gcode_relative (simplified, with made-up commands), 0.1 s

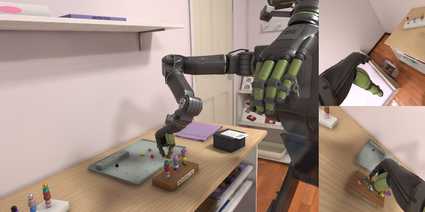R 470 -236 124, 1 0 -100, 35 -94 0, 2, tips 15 34 125, 16 58 126, 7 45 65, -10 42 57, -22 42 52. L 509 228 403, 0 0 -100, -100 0 0, 96, tips 15 12 123, 21 -106 124, 4 -106 125, -13 -107 122, -28 -104 102. Base. Camera 933 502 511, -51 -83 -22, -84 53 -7

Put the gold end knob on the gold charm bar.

T1 G91 G1 X0.0 Y-0.3 Z-1.9 A0.0 B0.0 C0.0 S0.0
